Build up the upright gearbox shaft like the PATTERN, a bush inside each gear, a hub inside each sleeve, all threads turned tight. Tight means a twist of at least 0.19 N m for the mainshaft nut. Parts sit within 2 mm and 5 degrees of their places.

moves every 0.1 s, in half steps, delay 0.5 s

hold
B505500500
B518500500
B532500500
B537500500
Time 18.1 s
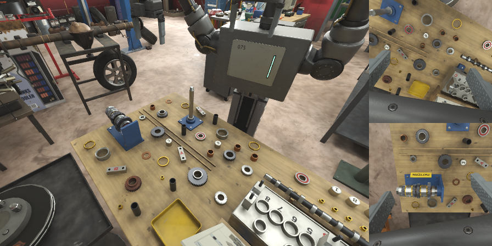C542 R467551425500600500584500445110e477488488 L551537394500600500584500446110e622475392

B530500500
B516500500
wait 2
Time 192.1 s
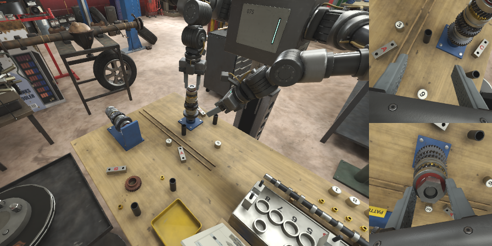C542 R509602424500600500594500467044e479511471 L528604384445575536555500584064e619532333

R500500500500380500500
R498500499500380500500
R500500500500380500500
R499498502500380500500e513480497
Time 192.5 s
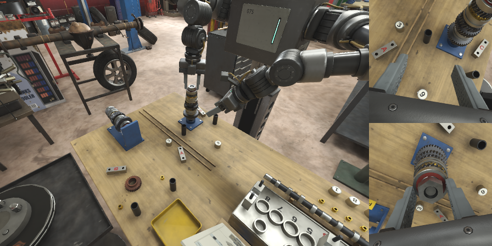C542 R509602424500600500600500496044e479509471 L528604384445575536555500584064e619532333

R500498500500382500500
R500500500500380500500
R500500500500380500500e511484497
R500500500500382500500
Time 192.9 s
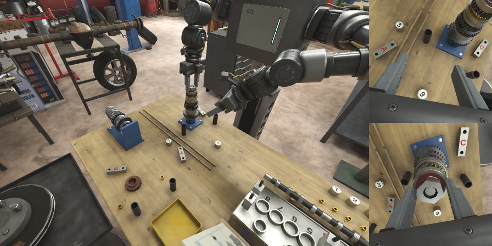C542 R509603423500600500568500574044e481506471 L528604384445575536555500584064e619532333

R499500502500382500500e513482496
R500498500500380500500
R502498501500378500500
R502500501500380500500e515480497
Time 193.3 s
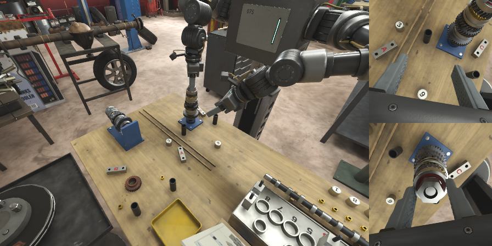C542 R509603424500600500486500599044e483502471 L528604384445575536555500584064e619532333

R500500500500382500500
R500500500500380500500
R500500500500380500500e502496501
R499500502500380500500
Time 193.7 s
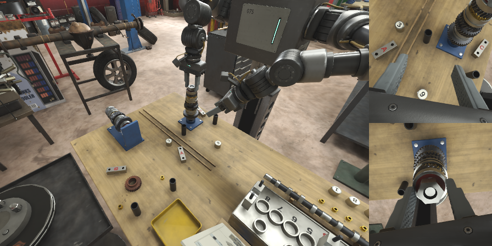C542 R509602423500600500415500553044e485498470 L528604384445575536555500584064e619532333

R499500502500382500500
R500498500500380500500e497504501
R500500500502380501500
R500500500503382499480
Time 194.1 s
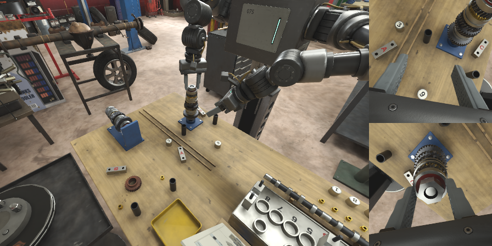C542 R509603423500600500402500480044e488495469 L528604384445575536555500584064e619532333

R500500500500420500500
R502500501500464500500
hold
hold
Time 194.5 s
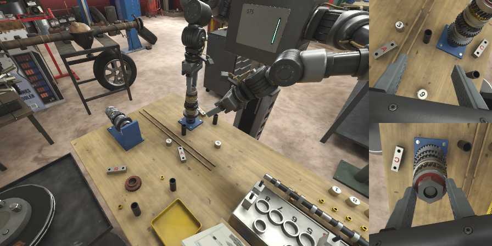C542 R509603424500600500452499412044e489494469 L528604384445575536555500584064e619532333

hold
hold
hold
hold
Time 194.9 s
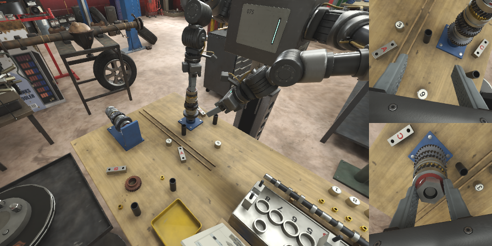C542 R509603424500600500519500402033e490494469 L528604384445575536555500584064e619532333

hold
R499498502
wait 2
R499498502500548500500
R499498502500598500500
R499498502500618500500
R499498502500618500500e486514506
R499498502500620500500
R499498502500620500500
